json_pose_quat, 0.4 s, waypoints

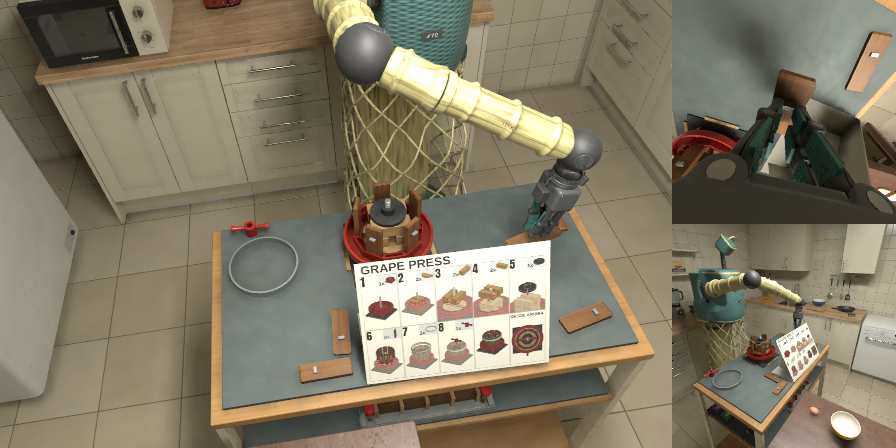R 769 63 1061, 0 -19 -98, 100 -3 1, 15. Base. Camera 1507 -527 2110, -64 10 -76, 24 97 -8
{"arm": {"position": [0.769, 0.063, 1.061], "rotation": [0.070, 0.716, 0.692, -0.065], "gripper": 0.015}, "base": [0.000, 0.000, 0.000]}

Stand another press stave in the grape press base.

{"arm": {"position": [0.715, -0.059, 1.120], "rotation": [-0.019, 0.700, 0.714, 0.017], "gripper": 0.007}}
